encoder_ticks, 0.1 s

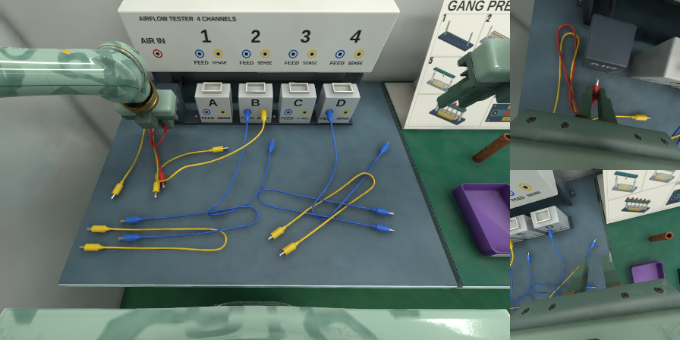R joints 131 74 -116 123 -123 89 -157, 471 -344 213, 35 0 -94, 0 -100 0, 26. L joints 101 43 -113 102 86 -70 87, 556 219 58, 34 0 -94, -1 -100 0, 12. Torso joints 286. Base. Head 0 59. Camera 155 0 505, 51 0 -86, 0 -100 0
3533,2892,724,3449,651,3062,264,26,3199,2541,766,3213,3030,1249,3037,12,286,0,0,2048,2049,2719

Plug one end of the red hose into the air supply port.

3533,2892,724,3449,650,3062,264,26,3198,2532,770,3195,3032,1249,3040,0,286,0,0,2048,2049,2719
